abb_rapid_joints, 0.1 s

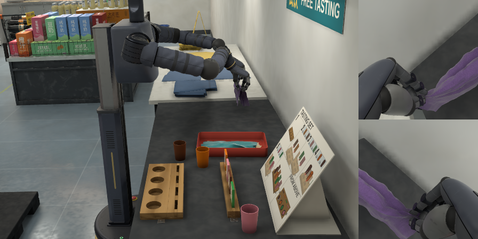R joints 72 -3 -85 79 35 -80 74, 551 151 148, 0 1 -100, 99 16 1, 0, tips 15 37 124, 21 51 126, 4 47 117, -12 52 122, -28 54 109. L joints 56 71 -67 108 55 -53 39, 544 339 147, 0 -2 -100, -100 9 0, 0, tips 13 -43 124, 22 -53 126, 5 -54 115, -12 -58 122, -28 -60 109. Torso joints 740. Base. Camera 379 -2024 785, -7 94 -35, 100 6 -4
T_ROB_R: MoveAbsJ [71.8,-3.3,-85.4,78.7,35.5,-79.9,74.3], vmax, fine, tool0;
T_ROB_R: g_MoveTo 0.0;
T_ROB_R: Set_thumb [15.2,36.9,123.7];
T_ROB_R: Set_index [20.7,51.2,125.8];
T_ROB_R: Set_middle [4.2,47.4,117.4];
T_ROB_R: Set_ring [-12.5,52.4,121.9];
T_ROB_R: Set_little [-28.0,54.1,109.2];
T_ROB_L: MoveAbsJ [55.9,70.7,-67.0,108.0,55.0,-53.0,39.4], vmax, fine, tool0;
T_ROB_L: g_MoveTo 0.0;
T_ROB_L: Set_thumb [13.1,-42.5,124.1];
T_ROB_L: Set_index [22.4,-53.4,126.4];
T_ROB_L: Set_middle [4.6,-53.8,115.3];
T_ROB_L: Set_ring [-12.2,-58.0,121.8];
T_ROB_L: Set_little [-28.1,-60.3,109.2];
Set_torso [739.9];
Set_base [0.0,0.0,0.0];

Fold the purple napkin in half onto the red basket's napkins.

T_ROB_R: MoveAbsJ [74.2,-2.8,-86.4,80.5,37.8,-81.1,76.4], vmax, fine, tool0;
T_ROB_R: Set_thumb [16.6,52.1,118.4];
T_ROB_R: Set_index [19.8,39.5,121.1];
T_ROB_R: Set_middle [4.8,42.9,114.6];
T_ROB_R: Set_ring [-12.5,52.7,121.9];
T_ROB_R: Set_little [-27.9,54.1,109.3];
T_ROB_L: MoveAbsJ [57.3,71.0,-66.5,108.5,57.5,-54.0,36.9], vmax, fine, tool0;
T_ROB_L: g_MoveTo 0.1;
T_ROB_L: Set_thumb [17.0,-60.4,116.9];
T_ROB_L: Set_index [20.2,-40.9,121.6];
T_ROB_L: Set_middle [4.8,-48.1,111.7];
T_ROB_L: Set_little [-28.0,-60.8,109.2];
